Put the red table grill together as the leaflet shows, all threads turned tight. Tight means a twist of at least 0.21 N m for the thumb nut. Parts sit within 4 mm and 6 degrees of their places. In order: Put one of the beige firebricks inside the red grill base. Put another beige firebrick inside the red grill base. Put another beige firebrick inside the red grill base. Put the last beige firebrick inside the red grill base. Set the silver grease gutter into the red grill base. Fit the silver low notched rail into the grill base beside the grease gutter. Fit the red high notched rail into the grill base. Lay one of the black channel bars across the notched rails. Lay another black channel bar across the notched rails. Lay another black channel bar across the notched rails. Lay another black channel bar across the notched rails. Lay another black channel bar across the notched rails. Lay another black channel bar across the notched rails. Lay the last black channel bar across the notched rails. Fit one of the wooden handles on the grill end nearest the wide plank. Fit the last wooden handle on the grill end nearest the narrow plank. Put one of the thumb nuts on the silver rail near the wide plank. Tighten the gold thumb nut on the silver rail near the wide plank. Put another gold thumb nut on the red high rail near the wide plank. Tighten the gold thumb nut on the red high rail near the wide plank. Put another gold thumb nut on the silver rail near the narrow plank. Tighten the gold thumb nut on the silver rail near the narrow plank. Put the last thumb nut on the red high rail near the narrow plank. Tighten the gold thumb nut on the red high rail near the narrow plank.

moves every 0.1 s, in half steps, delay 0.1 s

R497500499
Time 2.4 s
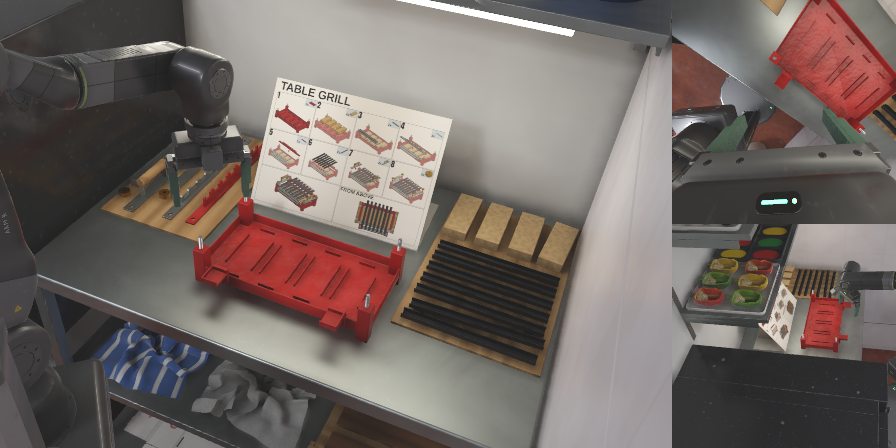C538 R456675492500600500595500532110e394584430

hold
R496498499
R494498502 B499499499
R492498502 B499498498
R492500501 B499497498
R488500502500498500500 B499497498
R486500502 B498496498
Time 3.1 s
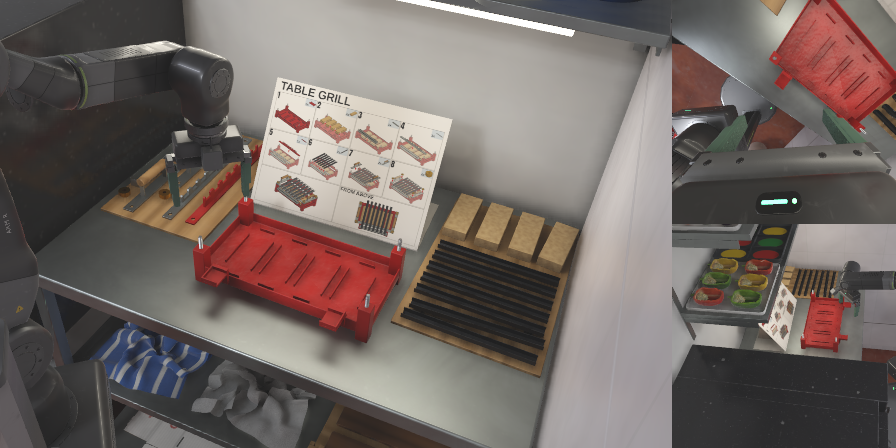C538 R456675492500600500595500531110e395584430

R486498502 B498496497
R484498503 B498496497
R480500504500498500500 B498495496
R480500504 B497494496
R480498504500498500500 B497494496
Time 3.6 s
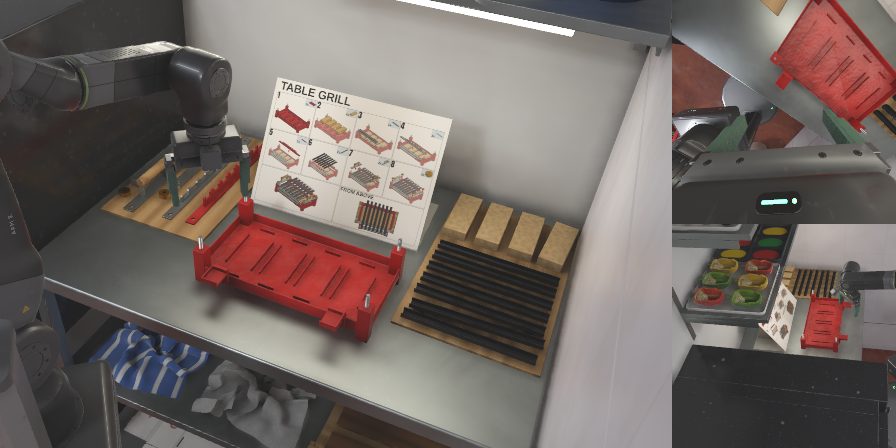C538 R455675492500600500595500532110e397584428

R478498505 B497493495
R475500506500498500500 B497493495
R475500506500498500500 B496492494
R471498507500496500500 B496492494
R471498507 B496491494
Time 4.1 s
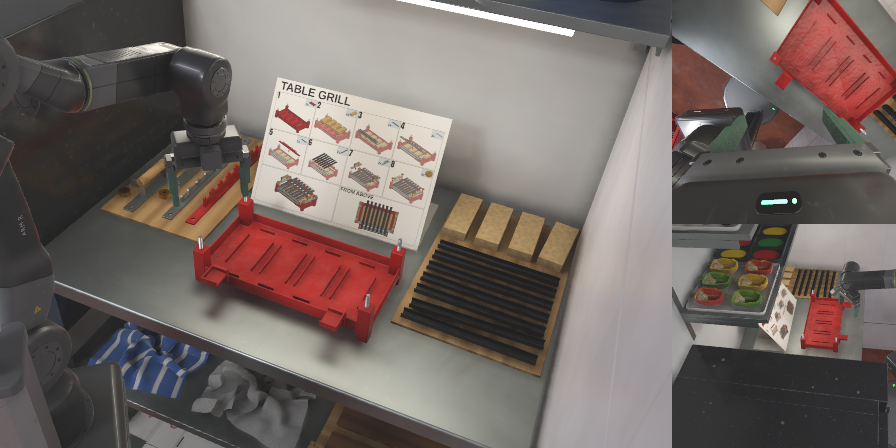C538 R455675492500600500595500532110e399584426

R469500508500498500500 B495491494
R469500508500498500500 B495490493
R466500507500496500500 B495490492
R465500509 B495489492
R463498510501496502500 B495489492
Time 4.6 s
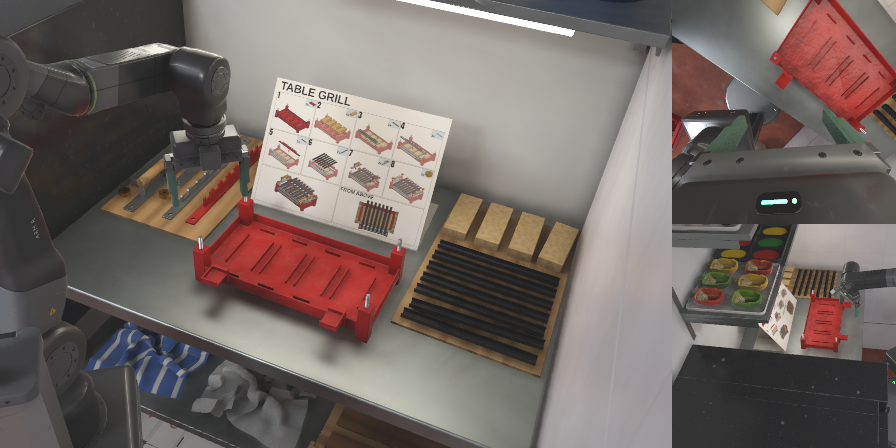C538 R455675492500600499595500532110e404583422

R463498510 B495488492
R461500511500496500500 B494488492
R461500511 B494488491
R459500509502496499500 B494488491
R457500510502496499500 B494487491
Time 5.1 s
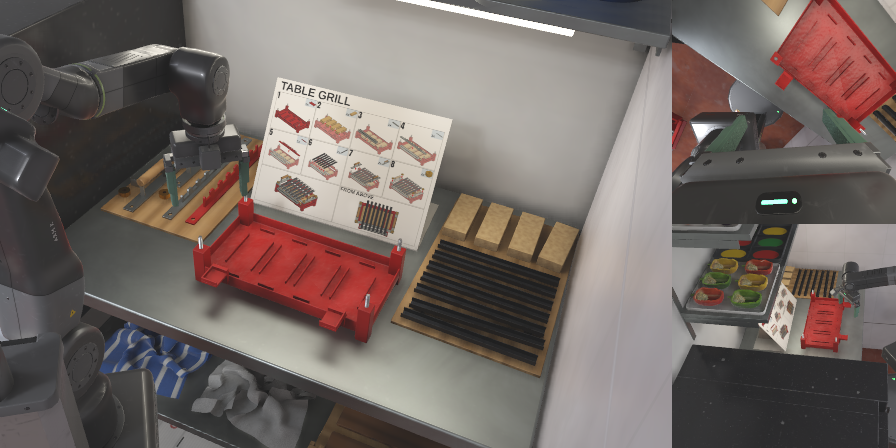C538 R455675492500600500595500532110e410583418

R458498512500496500500 B493487490
R458498512501496502500 B493486490
R456500512501496502500 B493486490
R454500513500496500500 B494486490
R454500513500496500500 B493486489
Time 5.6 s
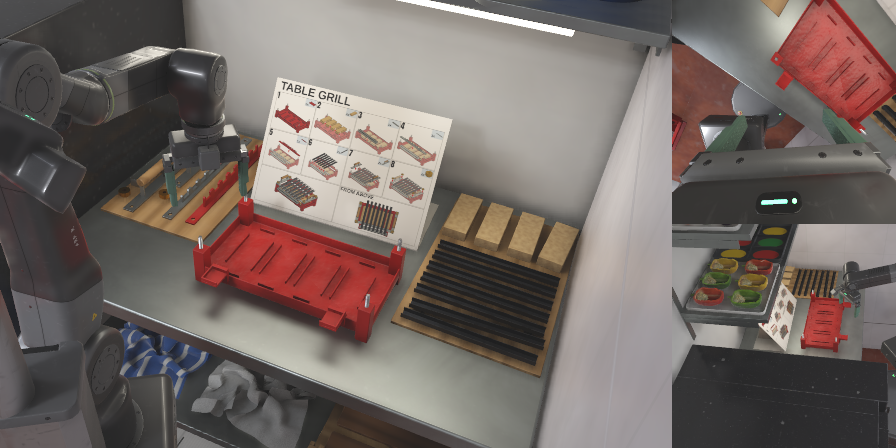C538 R455675492500600500595500532110e417583414

R451500512500496500500 B493485489
R453498511501496502500 B493485490
R454498513501494502500 B493485490
R452500514 B493485489
R449500512500496500500 B492484488
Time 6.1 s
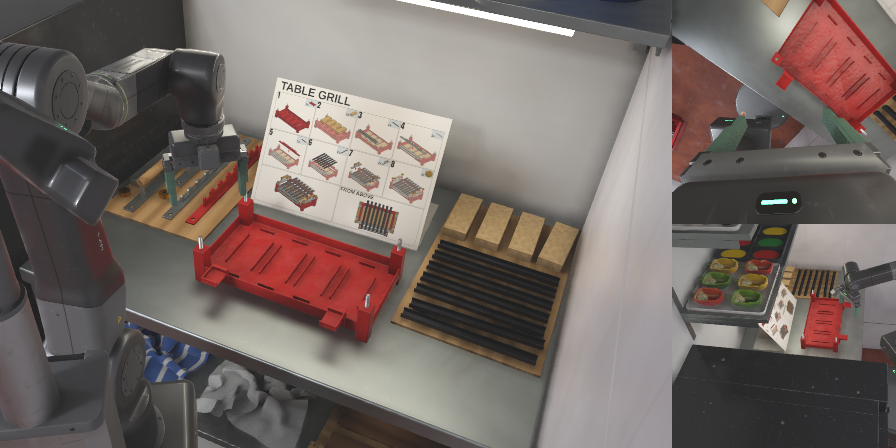C538 R454675492500600500595500532110e426583411

R450500514500496500500 B492484489
R452500514500494500500 B492484489
R450500514 B493484489
R447500513501496502500 B493484488
R450500514501494502500 B492484488
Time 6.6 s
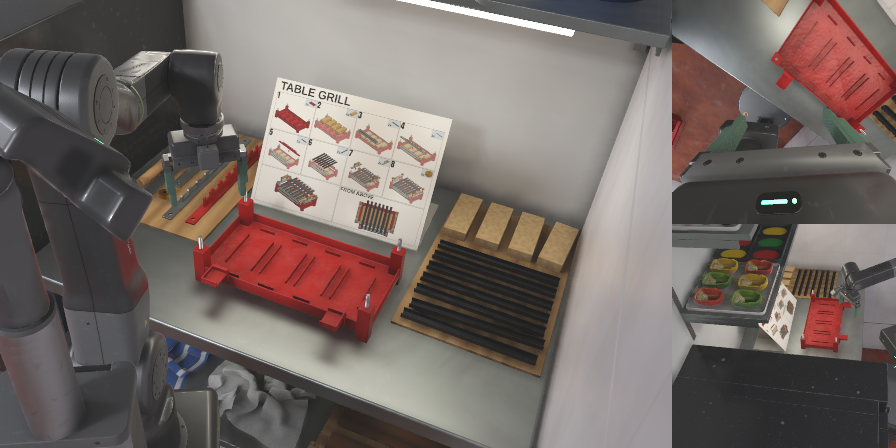C538 R454675492501600500595500532110e436583408

R449498512 B492484488
R449498512500496500500 B492484489
R450500514500494500500 B492484489
R450500514 B492484489
R449500512501496502500 B493484488
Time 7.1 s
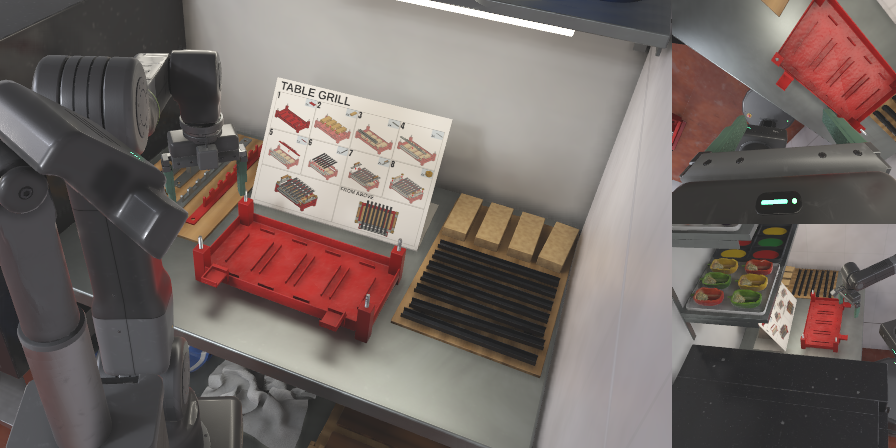C538 R454675492501600500595500532110e445583406

R449500512501494502500 B493485488
R450500514500494500500 B492485488
R450500514500496500500 B492484489
R451498512501496502500 B492484489
R452498514501496502500 B493484489
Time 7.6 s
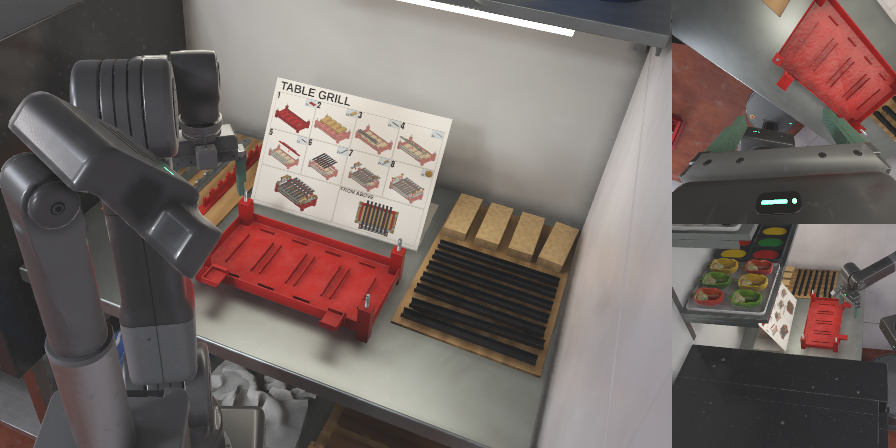C538 R454675492500600500595500532110e454583406

R451500512500496500500 B493485489
R452502514500494500500 B493485489
R454500513 B493485489
R455498511501496502500 B493485490
R455500511500496500500 B493486490
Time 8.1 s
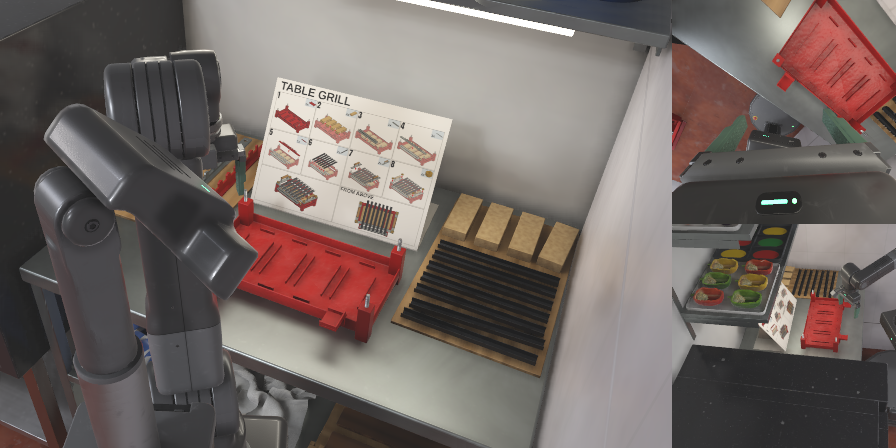C538 R454675492500600500595500532110e461584406

R456500512500496500500 B493486490
R456500512500496500500 B493486490
R457498510501496502500 B493486490
R459498509501496502500 B493487490
R461500511500496500500 B494487490
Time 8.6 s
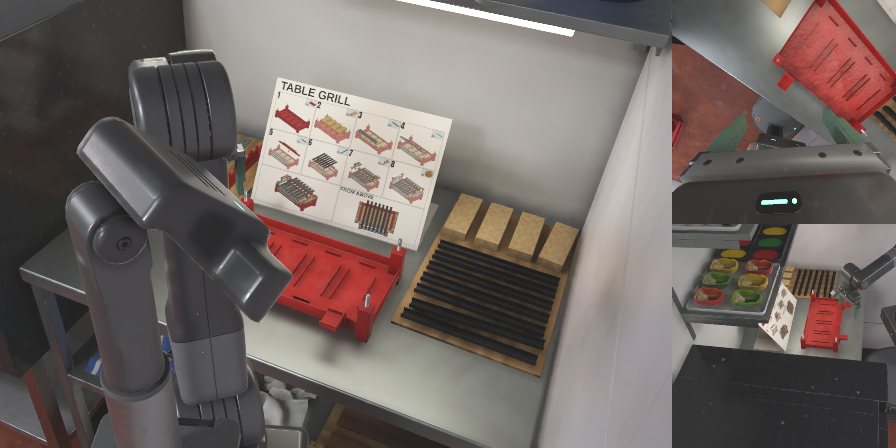C538 R453675492500600500595500532110e467584406

R461500511500496500500 B494487491
R461500511500496500500 B494488492
R463500508 B494488492
R465500507500496500500 B495489491
R467498509501496502500 B495489492
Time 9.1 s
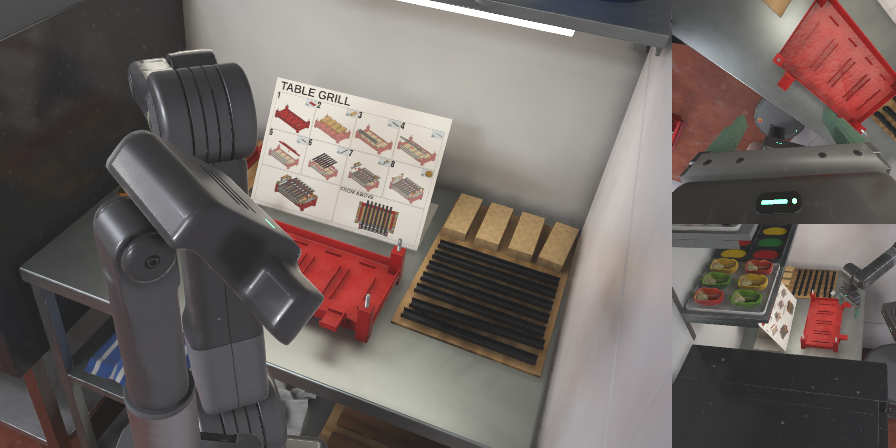C538 R453675492501600500595499532110e471585407

R468498511 B495489492
R469500508500498500500 B495490493
R471500507500496500500 B495491493
R471500507 B496491494
R473498507500498500500 B496491494
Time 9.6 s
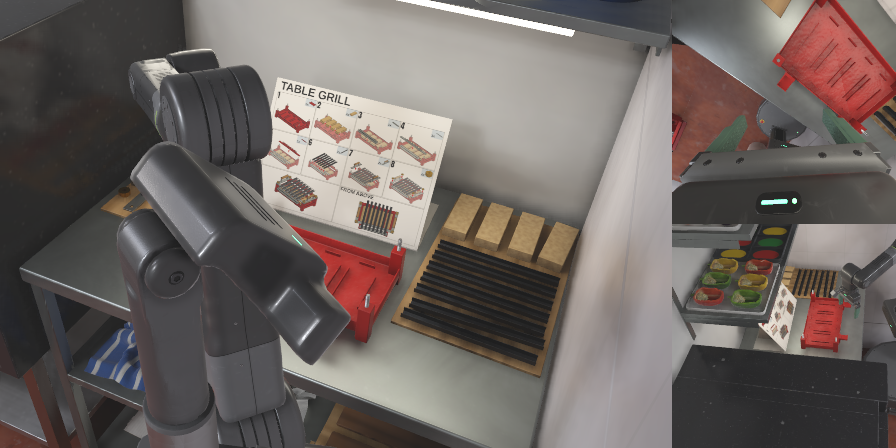C538 R453675492500600500595500532110e474586408

R477498506500498500500 B496491494
R476498504501498502500 B496492494
R478500503501498502500 B497493494
R480500504500498500500 B497493495
R483500506500498500500 B497494496
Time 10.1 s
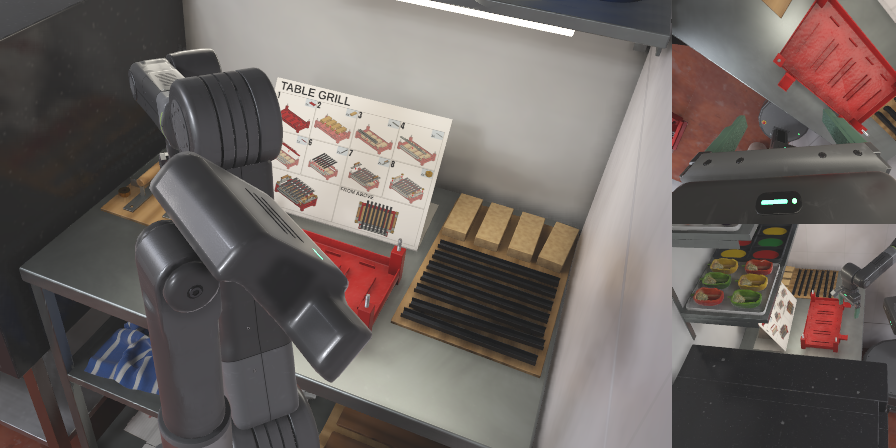C538 R453675492500600500595500532110e476587408

R484498503500498500500 B497494496
R484498503500498500500 B497495496
R486500502 B498495497
R488500502 B498496497
R491498503 B499497497
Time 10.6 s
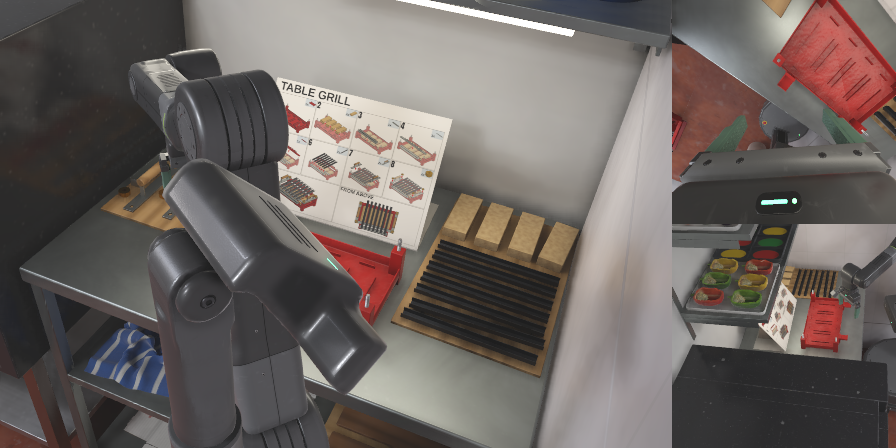C538 R453675492500600500595500532110e478587408

R492498502500498500500 B499497498
R494500500
R497500499 B499498499
R497498499
hold
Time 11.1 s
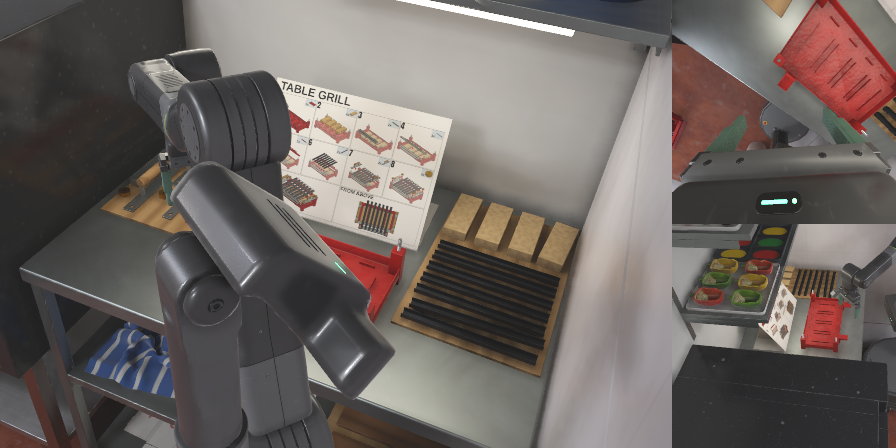C538 R453675493500600500595500532110e478587408

hold
hold
hold
R501498497
Re501512497
Re503520495
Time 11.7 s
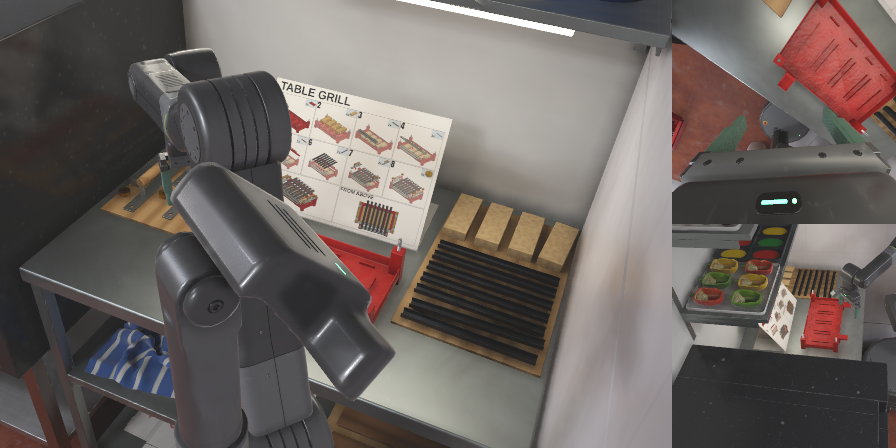C538 R453675492500600500595500532110e478588408

R502496499e504524492
Re504524492
Re504530492
Re504534492
Re504536492
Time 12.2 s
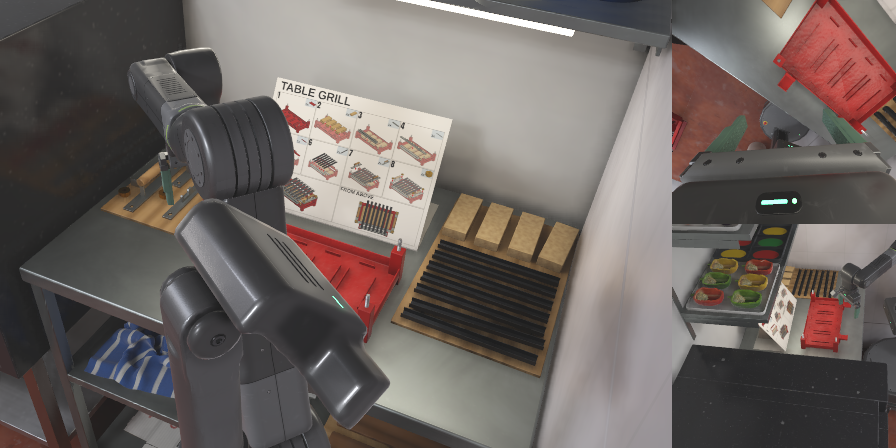C538 R453675493500600500595500532110e479596406

Re504538492
Re503540495
Re503540495
Re503540495
Re501540497
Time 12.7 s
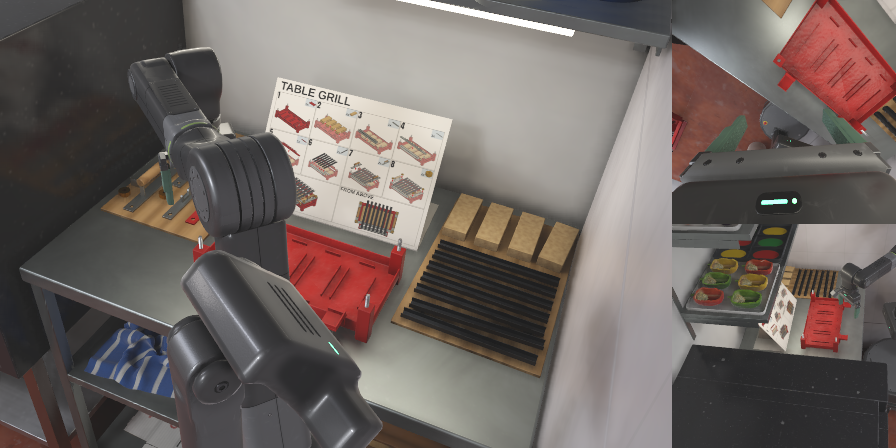C538 R453675493500600500595500532110e480606405

Re501540497
R501500497e501540497
Re500540500
Re500536500
Re500530500
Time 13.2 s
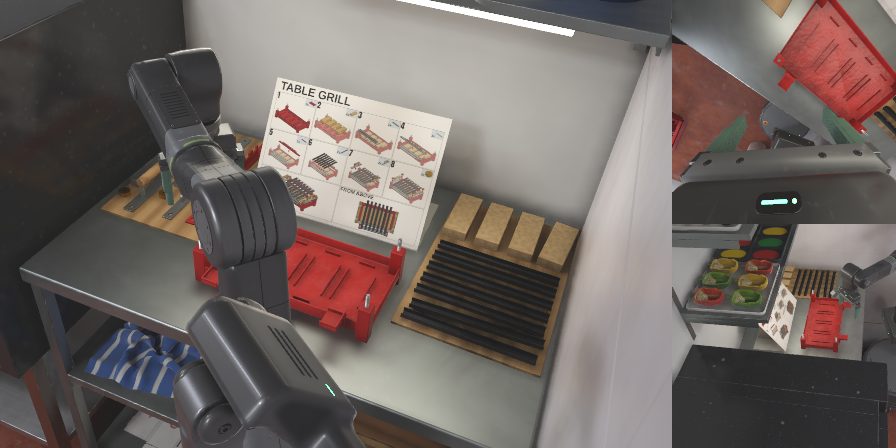C538 R453675492500600500595500532110e480617404

Re499524503
hold
R502502499e499512503
hold
hold
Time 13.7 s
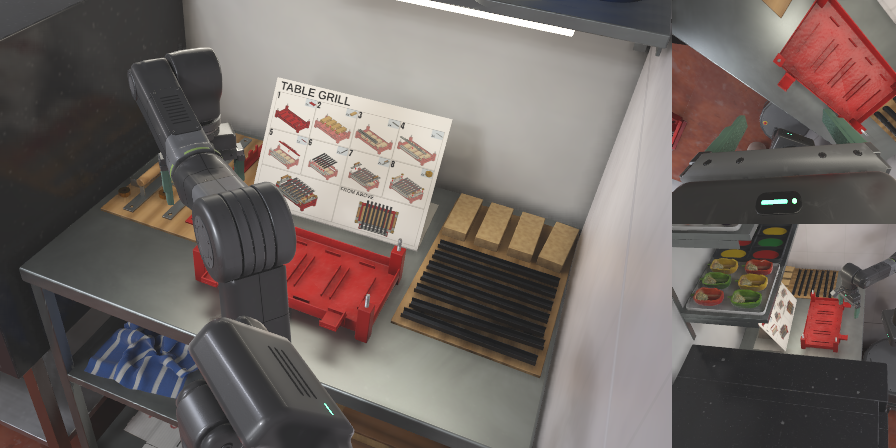C538 R453675493500600500595500532110e480621404

hold
hold
R528506508502504499493
R559514519506508498478
R587520526508512498500
R599524533509514497463
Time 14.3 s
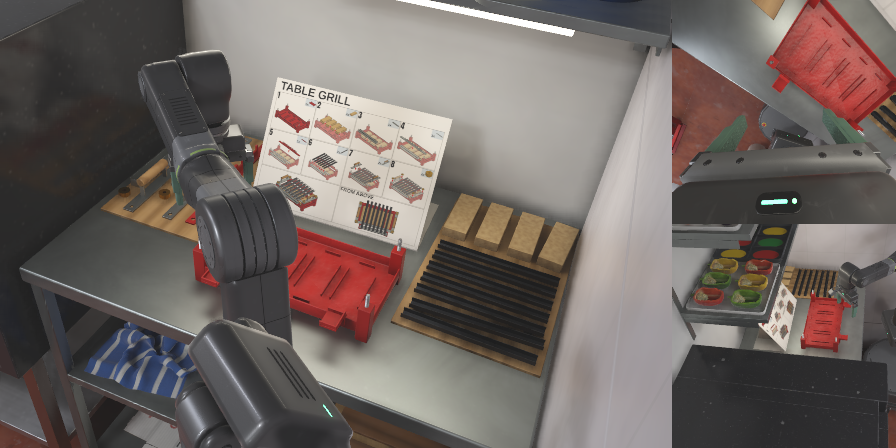C538 R461677495501600502596498528100e482621404

R604524535511514496500
R604526535511514494491
R604524535511516494500
R604524535511516496500
R604526535511514496500
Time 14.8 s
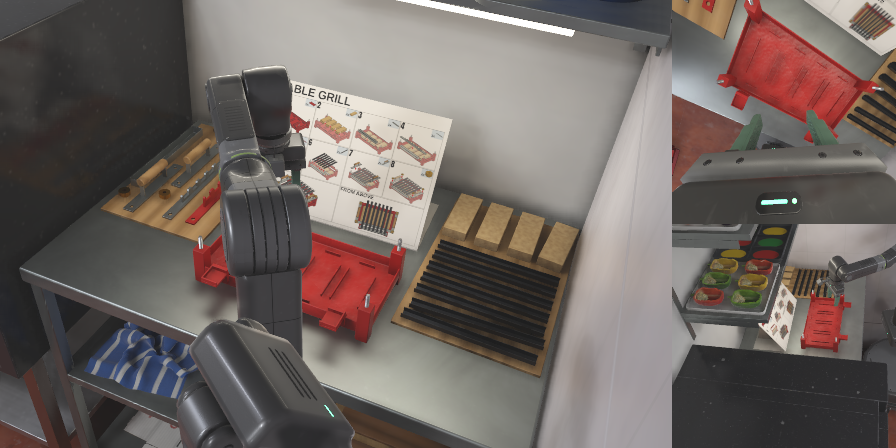C538 R489684505505599511599493514064e488621407

R604526535509514497500
R604526535509516497500
R604524535512514498500
R604526533512514498500
R604526533512514498500
